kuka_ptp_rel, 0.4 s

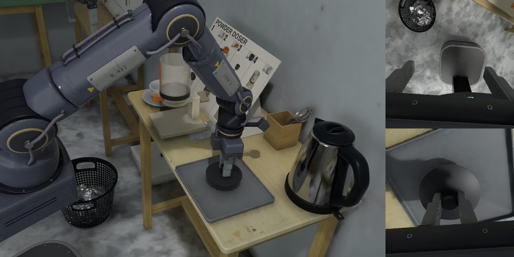R joints 17 49 -5 87 -24 40 31, 505 -355 59, 0 0 -100, -55 -83 0, 25. L joints -21 15 -4 100 -19 72 24, 414 164 338, 0 0 -100, 0 -100 0, 110. Torso joints 539. Base. Camera -142 -834 742, 60 56 -57, 71 -70 5

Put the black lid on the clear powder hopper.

R: PTP_REL {A1 -9.81, A2 -7.73, A3 -0.03, A4 3.07, A5 1.33, A6 7.55, A7 6.94}
R: GRIP(0.4)
L: PTP_REL {A1 0.00, A2 0.04, A3 0.00, A4 -0.05, A5 0.00, A6 0.02, A7 0.00}
